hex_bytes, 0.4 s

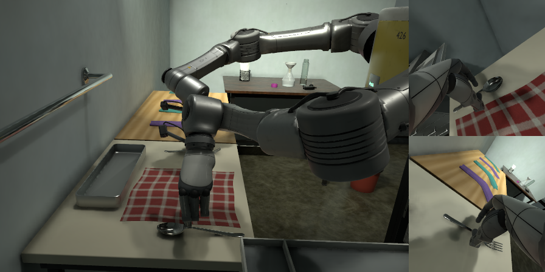R -40 406 998, 0 100 0, 2 0 100, 8, tips 17 33 122, 18 68 124, 7 47 80, -11 43 72. L -20 404 565, 0 100 0, 2 0 100, 8, tips 17 -33 122, 19 -68 124, 6 -47 80, -11 -43 71. Base. Camera 438, 1 35 94, 100 -3 0

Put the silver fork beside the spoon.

8117ED875800800800EB58008008008008008008008008008008008008267DE854800800800EB8800800800800800800800800800800800800800800800
